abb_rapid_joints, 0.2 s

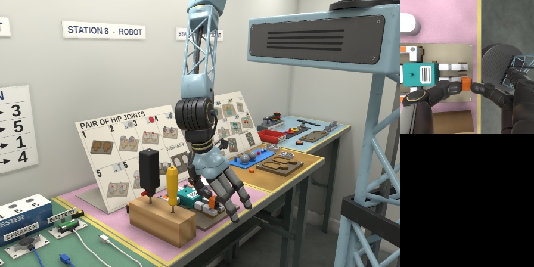R joints -9 78 28 126 68 -49 115, 381 183 69, 8 -27 -96, -93 -37 2, 15, tips 0 -22 157, 30 95 176, 0 17 160, -30 94 176. Torso joints 820. Camera -384 599 510, 87 -42 -27, -43 -90 1
MoveAbsJ [-9.0,78.1,28.3,126.3,67.6,-48.9,115.3], vmax, fine, tool0;
g_MoveTo 15.3;
Set_thumb [0.0,-22.0,157.3];
Set_index [30.3,94.9,176.2];
Set_middle [0.0,16.6,159.9];
Set_ring [-30.3,94.0,176.3];
Set_torso [819.9];

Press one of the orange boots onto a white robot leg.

MoveAbsJ [-7.7,78.2,28.4,126.1,67.6,-47.2,114.5], vmax, fine, tool0;
g_MoveTo 0.6;
Set_thumb [0.0,-13.0,152.8];
Set_index [30.3,94.7,176.3];
Set_middle [0.0,0.5,151.0];
Set_ring [-30.3,94.0,176.4];
